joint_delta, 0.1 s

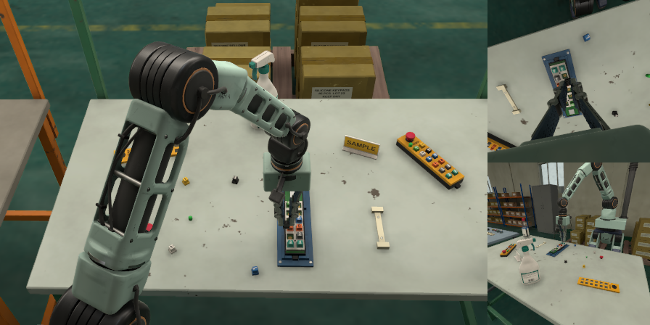R joints 27 36 -10 106 8 37 -42, 427 -278 92, 0 -2 -100, -1 100 -2, 11. Torso joints 321. Base. Camera -329 -241 1085, 68 5 -73, 4 -100 -3

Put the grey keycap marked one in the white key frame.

R517526505497505477489497 B500500500
